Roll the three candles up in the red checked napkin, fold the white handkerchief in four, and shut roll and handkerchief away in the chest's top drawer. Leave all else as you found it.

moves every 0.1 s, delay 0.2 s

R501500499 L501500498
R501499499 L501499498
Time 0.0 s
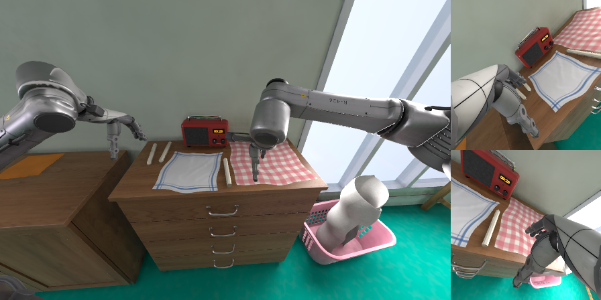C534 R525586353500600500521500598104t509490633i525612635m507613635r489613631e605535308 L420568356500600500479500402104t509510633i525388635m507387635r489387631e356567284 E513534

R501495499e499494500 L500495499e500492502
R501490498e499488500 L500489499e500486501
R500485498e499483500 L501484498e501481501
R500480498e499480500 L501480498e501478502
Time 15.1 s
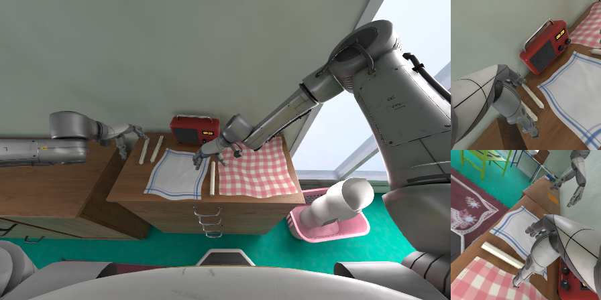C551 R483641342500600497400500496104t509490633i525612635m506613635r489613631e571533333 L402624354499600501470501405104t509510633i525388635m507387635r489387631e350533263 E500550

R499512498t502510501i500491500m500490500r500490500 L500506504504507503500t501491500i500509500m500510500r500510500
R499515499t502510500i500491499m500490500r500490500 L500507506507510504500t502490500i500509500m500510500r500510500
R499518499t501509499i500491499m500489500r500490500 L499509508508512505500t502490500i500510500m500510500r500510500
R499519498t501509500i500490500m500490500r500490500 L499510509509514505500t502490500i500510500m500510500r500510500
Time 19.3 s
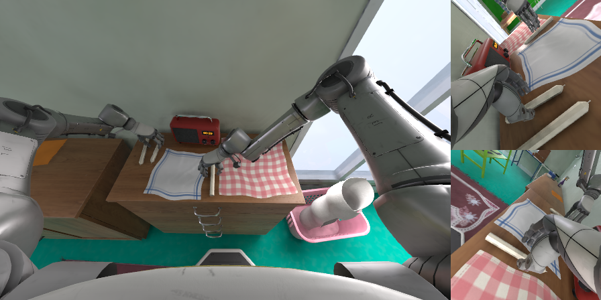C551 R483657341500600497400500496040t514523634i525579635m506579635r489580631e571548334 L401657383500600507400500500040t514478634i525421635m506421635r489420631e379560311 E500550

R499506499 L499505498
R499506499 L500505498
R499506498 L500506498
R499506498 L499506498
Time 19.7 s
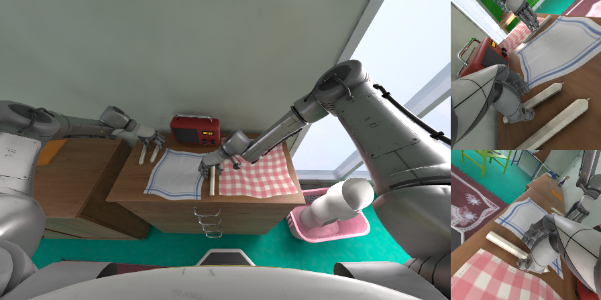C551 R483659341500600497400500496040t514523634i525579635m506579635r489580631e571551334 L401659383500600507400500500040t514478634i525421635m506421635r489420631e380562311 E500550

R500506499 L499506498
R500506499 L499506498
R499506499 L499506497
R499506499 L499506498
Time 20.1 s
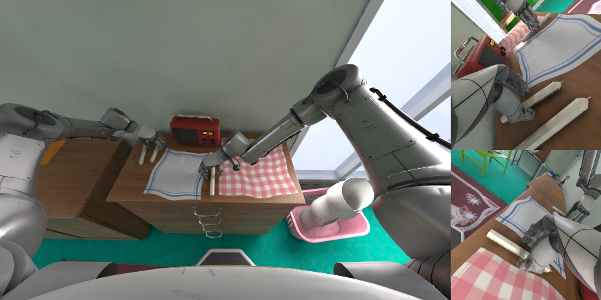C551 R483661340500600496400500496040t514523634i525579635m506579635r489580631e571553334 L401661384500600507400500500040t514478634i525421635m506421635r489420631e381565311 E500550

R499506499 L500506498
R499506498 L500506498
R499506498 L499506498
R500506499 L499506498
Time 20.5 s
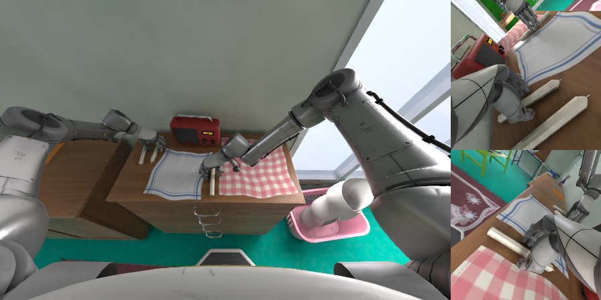C551 R483664340500600497400500496040t514523634i525579635m506579635r489580631e571555334 L401664383500600507400500500040t514478634i525421635m506421635r489420631e381567311 E500550

R500500499 L499500498
Li500499501
hold
hold
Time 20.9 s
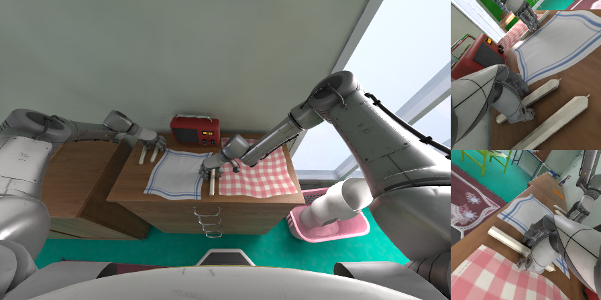C551 R483664341500600497400500496041t514522634i525579635m506580635r489580631e571555334 L401664384500600507400500500040t514478634i525421635m506421635r489420631e381567311 E500550

hold
hold
Rt500503500i500498500m500498500r500497500 Lt501496500i500504500m500502501r500503500
Rt501505500i500495500m500495500r500495500 Lt501494500i500506500m500504501r500505500
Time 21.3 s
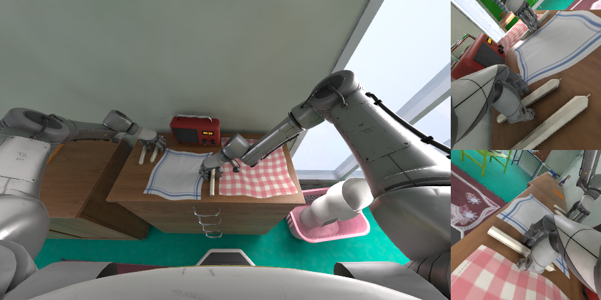C551 R483664340500600497400500496041t514522634i525579635m506580635r489580631e571555334 L401664384500600507400500500040t514478634i525421636m506421635r489420631e381567311 E500550

Rt501505500r500495500 Lt501494500i500507500m500505500r500505500
Rt501505500i500495500m500495500r500495500 Lt501495500i500507500m500506500r500505500
Rt501504500i500495500m500496500r500495500 Lt501495500i500507500m500506500r500505500
R499500499t501504500i500495500m500495500r500495500 Lt501496500i500507500m500506500r500505500
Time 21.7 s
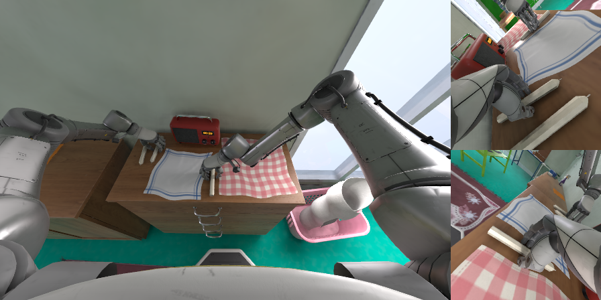C551 R483664340500600497400500496030t515528634i525574635m506574635r489574631e571555334 L401664384500600507400500500027t515471634i525428636m506426636r489426631e381567311 E500550

Rt501504500i500495500m500495500r500495500 Lt501496500i500507499m500506499r500505500
Rt501504500i500495500m500495500r500495500 Lt501496500i500508499m500506499r500505500
Rt501504500i500495500m500495500r500495500 Lt500500499i500502500m500505500r500505500
Rt500499500i500499500m500495500r500495500 Lt501494499i499503499m500501500r500506500
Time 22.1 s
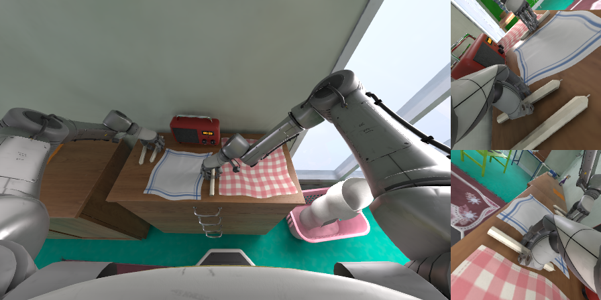C551 R483664340500600497400500496019t516533634i525567636m506568635r489567631e571555334 L401664384500600507400500500017t515468635i525435636m506434635r489433631e381567311 E500550

Rt500502500i500499500m501500500r500499500 Lt501487497i499506498m500501499r500506500
Rt501510497i499496498m500500499r500499499 Lt502480494i499509496m500502498r500502499
Rt502517495i499492497m500498498r500498499 Lt502480494m500503498r500504498
Rt502518494i499490497m499496498 Lt502480493i498511496m500505498
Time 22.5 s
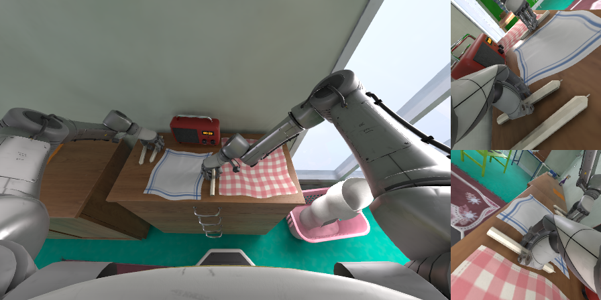C551 R483664341500600497400500496017t516533634i525566635m507566635r489565632e571555334 L401664384500600508400500500015t516467635i525436636m506435635r489435632e381567311 E500550

Rt501517495 Lt502481494r500503499
R499500498t501516495 L499500498t502481495
R499499498t501516495 Lt502482494
Rt501516495 Lt502481494
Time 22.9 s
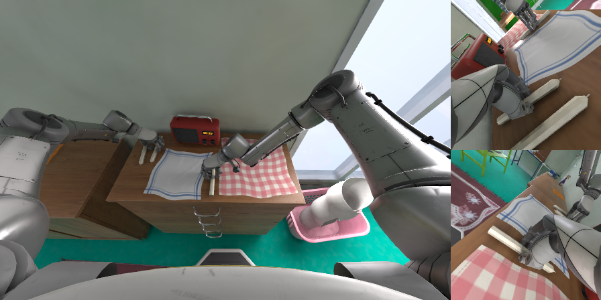C551 R483664340500600497400500496015t516535634i525566636m506566635r489565632e571555334 L401664384500600508400500500015t516466634i524436636m507435635r489435632e381567311 E500550

R500499499t501516495 L500500498t502481494
Rt501516495 Lt502482494
Rt501516495 Lt502482494
Rt501516495r500497499 L499500497t501482494
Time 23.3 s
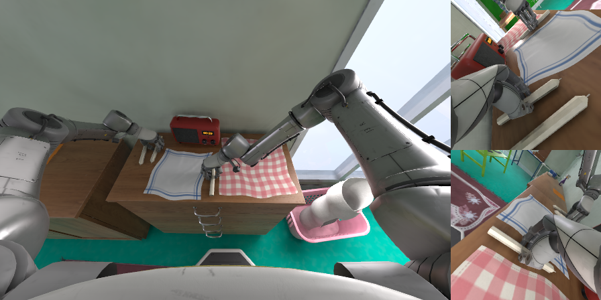C551 R484663340500600497400500496015t516535634i525566636m506566635r489565632e571554334 L401664384500600507400500500015t516466634i524436636m507435635r489435632e381567311 E500550

Rt501516495 Lt501482494
Rt501516495 L499500498t501482494r500504499
Rt501516495 Lt501482494
Rt501516495 L500500498t501482494
R499499499t501516495 L500498498t501481494
R499494498t501516495 L499494498t501481495m500504499
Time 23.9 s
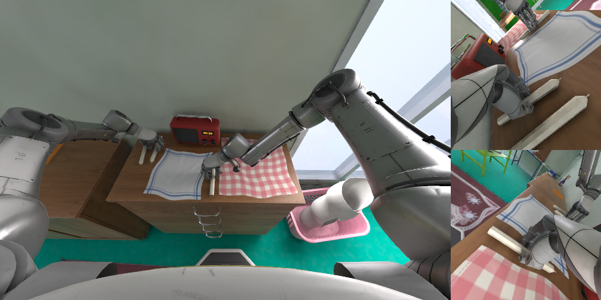C551 R484663340500600497400500496015t516535634i525566636m506566635r489565631e571554334 L401664383500600507400500500015t516466634i524436636m507435635r489436632e381566311 E500550

R500489499500501499500t501516495 L500489497500499500500t501481495
R501485500500502499500t501516495 L503484495500497500500t501481494
R504484502500505500500t501516495 L507482491500495499500t501481494r500504498
R509485505500509500500t501516495 L513483486500492499500t501481494
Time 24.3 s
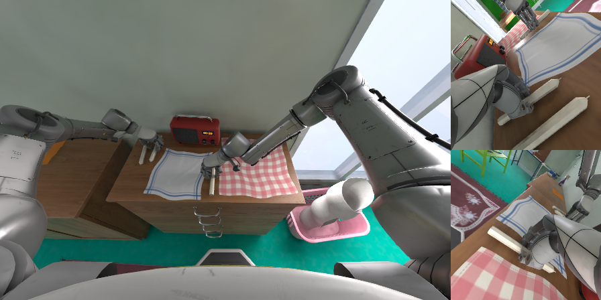C551 R484660340501600496400501497015t516535634i525566636m506566635r489565631e571550334 L402660383499600507400499499015t516466635i524436636m507435635r489435632e379561310 E500550

R513488508500512500500t501516495 L519485481500488500500t501482494
R516492510500516500500t500516495 L524488476500484500500t501482494r500503499
R519496511500518500500t500516495 L527491472500482499500t501482494m499505498r500501499
R520497512500519500500t500516495 L529492471500481499500t501482494
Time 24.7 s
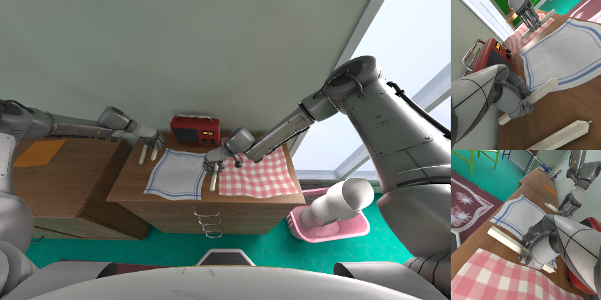C551 R488654344500600496401500512015t516535634i525566636m506566635r489565631e580548332 L408653377498600507401499485015t516466635i524436636m507435636r489437631e371550303 E500550

R520497513500519500500t500516495 L530493472500481499500t501482494
R520497513500520500500t500516495 L530493473500481499500t501482494r500501500
R520497512501520499500t500516495 L531493476500481499500t501482494
R520497512501519499500t500516495 L533495481500481499500t501482494
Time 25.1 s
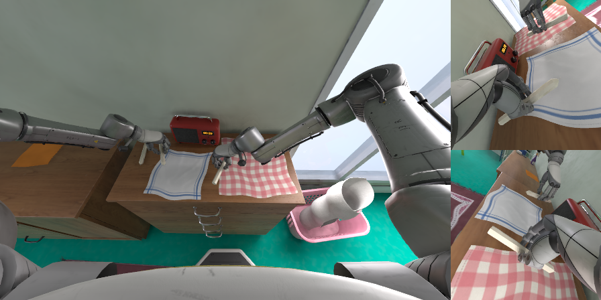C551 R497652350499600496408500540015t516535634i525566636m506566635r489565631e592552329 L421650366496600506410499457015t516466634i524435636m506435636r489436631e365542297 E500550

R520497512500519500500t500516495 L535497487500481500500t501482494
R519497513500519500500t500516495e514502493 L538497493500481500500t500482494
R519497513501519499500t500516495e510500495 L539498495501481500500t500482494
R520497513501519499500t500516495e510500495 L538499493501481500500t500482494
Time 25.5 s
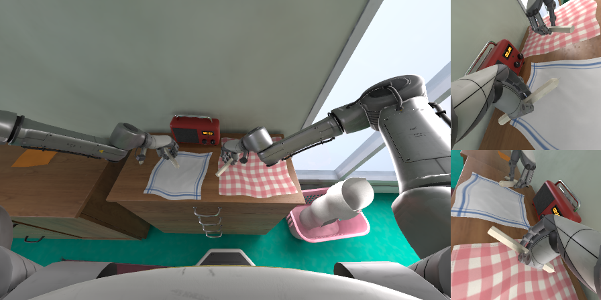C551 R506650356498600496424501565015t516535634i525566636m506566635r489565631e601555325 L436647359495600505426500433015t516466634i524435636m506435636r489436631e368540300 E500550

R520498511500519500500t500516495e511501494 L536499489500481500500t500482494
R520498510500520500500t500516495 L535499484500480500500t500482494
R520501506501520499500t500516495 L534499479501481500500t500482494
R521505503501519499500t500516495 L531501474501481500500t500482494
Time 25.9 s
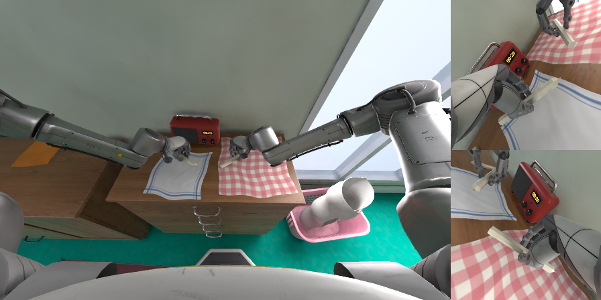C551 R515649362497600497445501584015t516535634i525566636m506566635r489565631e606556322 L452646356494600503448500414015t516466634i524435636m506435636r489436631e377543309 E500550

R521507501500519499500t500516495 L530500472500481500500t500482494
R521509500500519500500t500516495e506509495 L529501472500481501500t500482494m500505497
R521510499500519500500t500516495e506508495 L528501473500482501500t500482494
R521512497500518499500t500516495e505511495 L524501477500485501500t500482494
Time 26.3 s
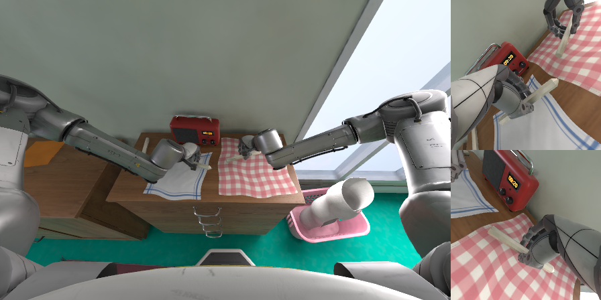C551 R524651364496600498472501596015t516535634i525566636m506566635r489565631e610561319 L466646346494600502475500403015t516466634i524435636m506435636r489436631e388551318 E500550

R518513497500516499500t500516495e503511496 L518501482500489501500t500482494i499511497m500505498
R513515498500512499500t500516495e500511498 L511501488500492500500t499482494
R508515499501509499500t499516495e499510499 L506501493500496500500t499482494
R504515498t499516495i498489496m501497499 L501502496t499482494
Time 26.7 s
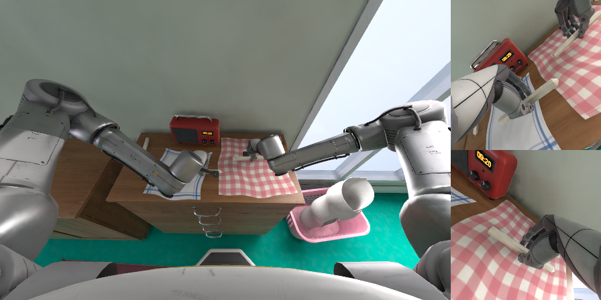C551 R532656363496600499497501600015t516535634i525566636m506566635r489565631e611566317 L475646337493600500495500400015t516466634i525435636m506434635r489436631e399557324 E500550

R501514499500502499500t499516495 Lt499482494
R499511499t499516495 Lt499482494
R499507499t499516495 Lt499482494
Rt499516495i499490497r500497499 Lt499482494
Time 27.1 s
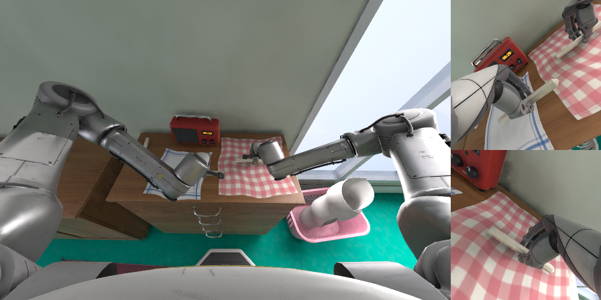C551 R535662363497600499503501600015t516534634i524565635m507566635r489565631e611570316 L476646336493600500498500400015t516466634i525435636m506434635r489436631e400558325 E500550

Rt499516495 Lt499482494
Rt499516495 L499500499t499482494
Rt499516495 Lt499482494
Rt499516495 Lt499482495
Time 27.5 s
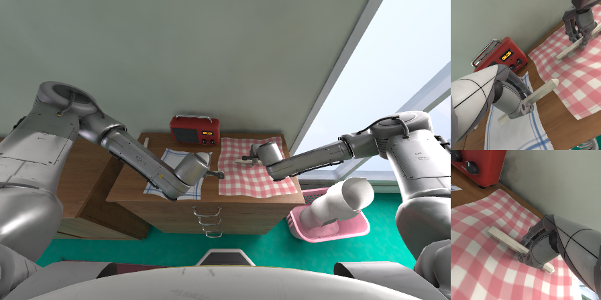C551 R535663364497600499503501600015t516534634i525566636m507566635r489565631e610571316 L476646336493600500497500400015t516466634i525435636m506434635r489436631e400558325 E500550

Rt499514496i499491497 Lt499482495
R499500498t500506499i500496499m500499500r500499499 Lt499482494
Rt500499500i500501500m500501500r500501500 Lt499482494
Lt499482494
Rm500501500r500501500 Lt499482494
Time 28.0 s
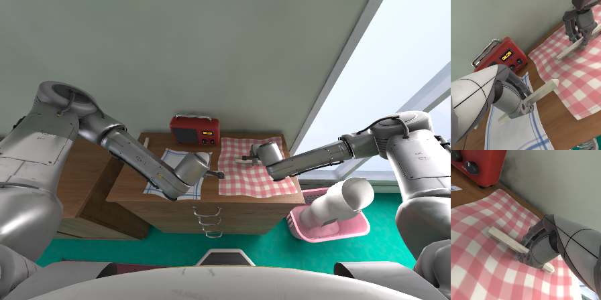C551 R535663363497600499503501600016t516533634i525566636m507566635r489565631e610571316 L476646336493600500497500400015t516466634i525435636m506434635r489436631e400558325 E500550

Rt500500499i500501500m500501500r500501500 Lt499482494
Rt500499500i500502500m500502500r500502500 Lt499482494
Rt499495500i500506500m500506500r500506500 Lt498482494
Rt499493500i500508500m500507500r500509500 Lt498482494
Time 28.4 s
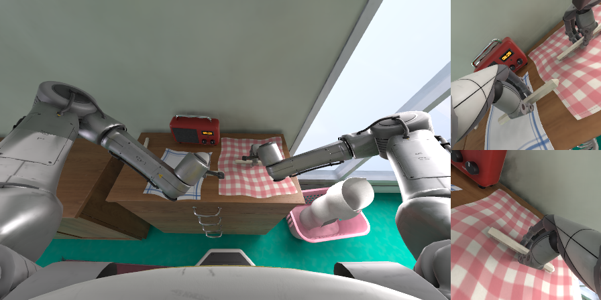C551 R535663363497600499503501600020t516532634i525568636m507568635r489567631e611571316 L476646336493600500497500400015t516466634i525435636m506434635r489436631e400558325 E500550

Rt499495500 Lt498482494
Lt498482494i498512496
Rm499501500 Lt498482494
Lt498482494r500501500
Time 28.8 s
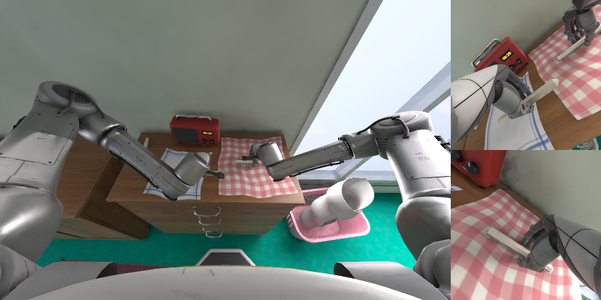C551 R535663363497600499503501600034t514526634i525576636m507575635r489576631e611571316 L476646336493600500497500400015t516466634i525435636m506434635r489436631e400558325 E500550

Lt498482494
R499500498 Lt498482494
R499499497 Lt498482494
R499497497 Lt498482494
R499491498 L500501499t498482494
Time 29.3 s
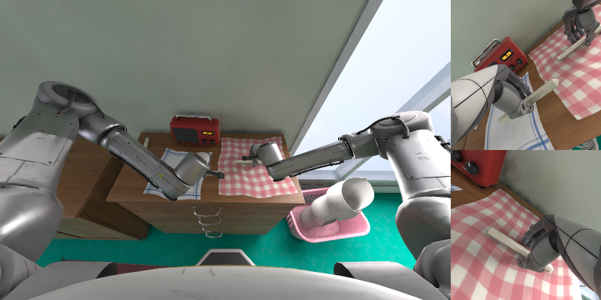C551 R535663363497600499503501600034t514526634i525576636m506575635r489576631e611571316 L476646336493600500497500400015t516466634i525435636m506434635r489436631e400558325 E500550

R500485498 L501501499t498482494
R505480496500499500500 L507501501t498482494
R513478494500498500500e516476493 L516502505t498482494
R524480491500497500500e523476486 L528502509t498482494
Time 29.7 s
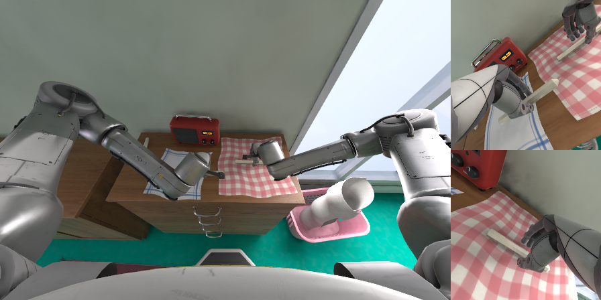C551 R535658362497600499503501600034t514526634i525576636m506575635r489576631e613567315 L477646336493600500497500400015t516466634i525435636m506434635r489436631e402558325 E500550

R534484488500495500500e531477477 L537503511t498482494
R542489485500494500500e536478469 L544504514t498482494
R547491483500494500500e537479463 L548504515t497482494
R549492483500494500500e536479459 L550504515t497482494
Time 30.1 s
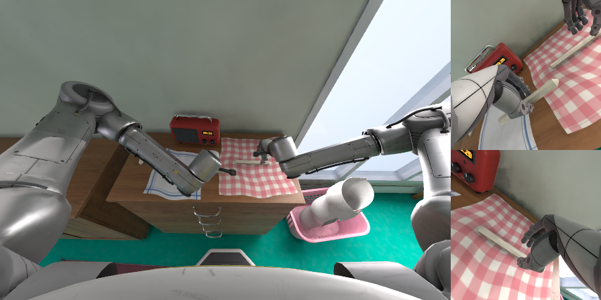C551 R547650359497600500497500600034t514526634i525576636m506575635r489576631e626557306 L490647341493600500498500400015t516466634i525435636m506434635r489436631e416560330 E500550

R549493483500493500500e532477457 L549504515t497482494e549504506
R548493482500493501500e528477457 L548505515t497482494e548505503
R549492482500494501500 L548506513t497482494e548508500
R547494483500494500500 L545512508t497482494e546513497
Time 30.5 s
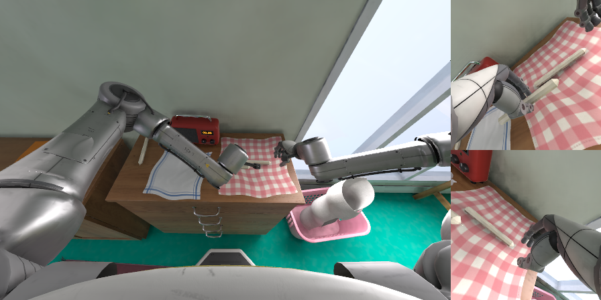C551 R568646352497600500487500599034t514526634i525576636m506575635r489576631e640548287 L511649348492600500498499400015t516466634i525435636m506434635r489436631e435562333 E500550

R542494485500494500500 L542514506t497482494e544516494
R533495488499496500500 L534518503t497482494e537516493
R523497492499497500500 L523521500501500499500t497482494
R512498496 L512520499t497482494
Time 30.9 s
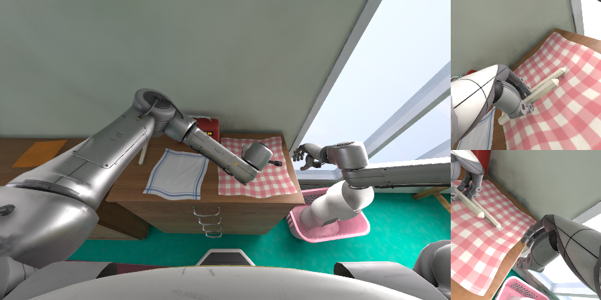C551 R587644346496600500479499598034t514526634i525576636m506575635r489576631e647541271 L531654353492600499498499400015t516466634i525435636m506434635r489436631e452569331 E500550

L504517499t497482494
R499500498 L500513499t497482494
L499508499t497482494
L498505499t497482494
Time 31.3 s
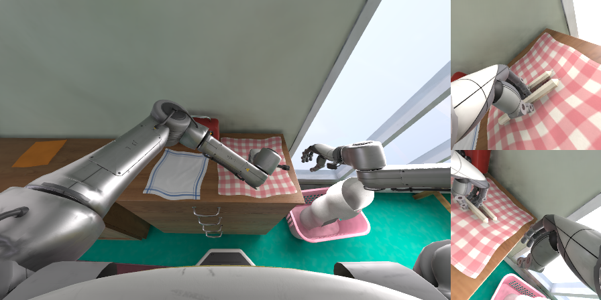C551 R592642345496600499477500597034t514526634i525576636m506575635r489576631e647539268 L536662353493600500498500400015t516466634i525435636m506434635r489436631e457574329 E500550

Lt497482494
R499501499 Lt496482494
Lt496482494
Lt496482494
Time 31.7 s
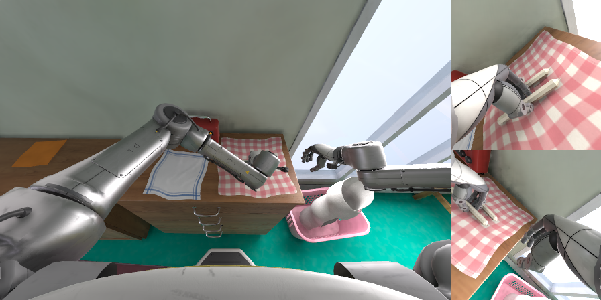C551 R592642345496600499477500597034t514526634i525576636m506575635r489576631e648539268 L536663353493600500498500400015t516466634i525435636m506434635r489436631e457575329 E500550

Lt496482494
Lt496482494
L498500499t496482494
Lt496482494
Lt496482494
Lt496482494
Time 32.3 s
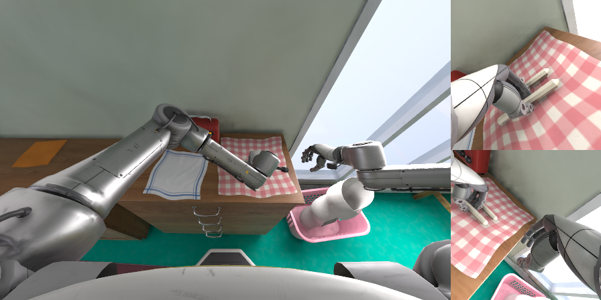C551 R592642345496600499477500597034t514526634i525576636m506575635r489576631e648539269 L536663353493600500498500400015t516466634i525435636m506434635r489436631e457575329 E500550

Lt496482494
Lt496482494
Lt497488496i499508497m500504498
Lt499497499i500502499m500501499r500501500
Lt500501500i500499500m500499500r500499500
hold
Li500499500m500499500r500498500
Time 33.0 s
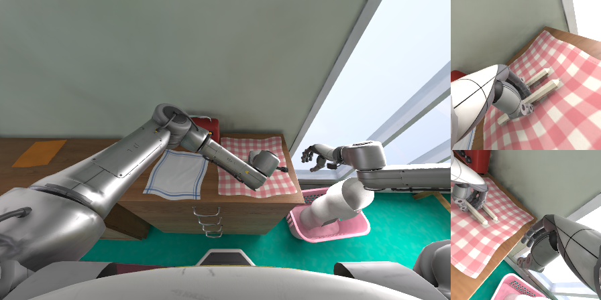C551 R592642345496600499477500597034t514526634i525576636m506575635r489576631e648539268 L536663353493600500498500400017t515468635i525435636m506434635r489436631e457575329 E500550

Lt500501500i500499500m500498500r500498500
Lt500503500i500496500m500495500r500496500
Lt499505499i500493499m500493500r500493500
Lt500503499i500495499m500495500
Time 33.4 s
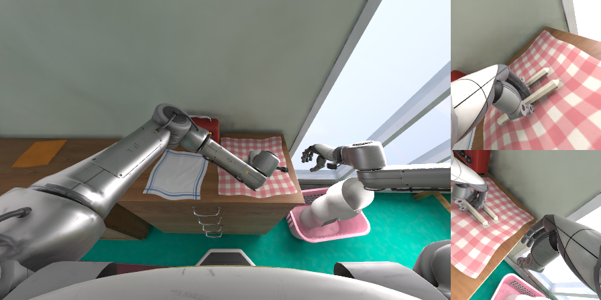C551 R592642345496600499477500597034t514526634i525576636m506575635r489576631e648539269 L536663353493600500498500400023t515470635i525431636m506430635r488432631e457575329 E500550

Lt500501500m500498500r500497500
Lt500499500
L499500498
L499499497t500499500
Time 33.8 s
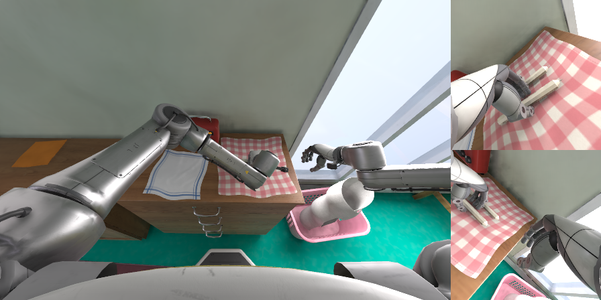C551 R592642345496600499477500597034t514526634i525576636m506575635r489576631e648539269 L536663353493600500498500400028t515472634i525427635m506427635r488427631e457575329 E500550

L499497497
L498493498m500501500
L497486498e502487503
L494481499500501500500
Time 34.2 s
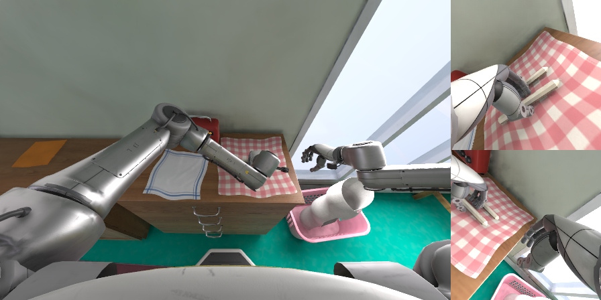C551 R592642345496600499477500597034t514526634i525576636m506575635r489576631e648539268 L536661352493600500498500400028t515471634i525427635m506427635r488427631e456574330 E500550

L485478501500503500500
L474480503500506500500
R498500499 L462485505500509500500e462480507
L453490507500511500500e453479505
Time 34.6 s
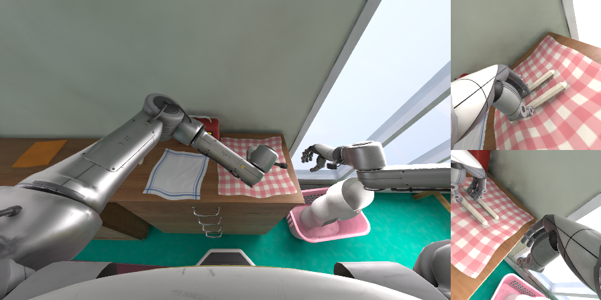C551 R592642345496600499477500597034t514526634i525576636m506575635r489576631e647539269 L530653353493600501493501400027t515471634i525427635m506428635r488427631e448567332 E500550

L446493508499512500500e446479502
L444495507499512500500e442482497
L443495508500513500500e443481493
L443495508500513500500
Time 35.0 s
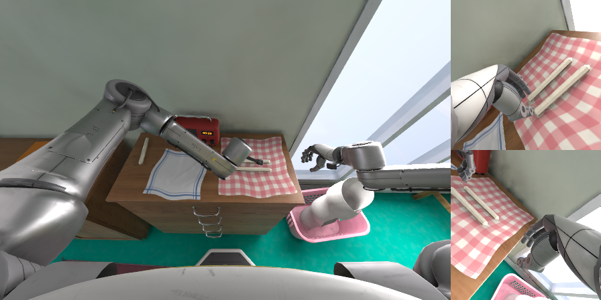C551 R592643345496600499477500597034t514526634i525576636m506575635r489576631e648539268 L509649356493600502476500403027t515471634i525427635m506428635r488427631e425559333 E500550

L443496508499513500500
L443495508499513500500e447481481
L443496507500513500500e451479479
L442496506500513500500e456479476
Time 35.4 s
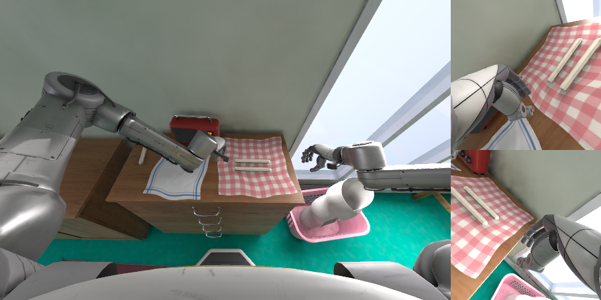C551 R592642345496600499477500597034t514526634i525576636m506575635r489576631e648539268 L482646360494600504455501411027t515471634i525427635m506428635r488427631e400552325 E500550

L442498503499513500500
L442499501499512500500
L442501499499512500500
L442501498500513500500
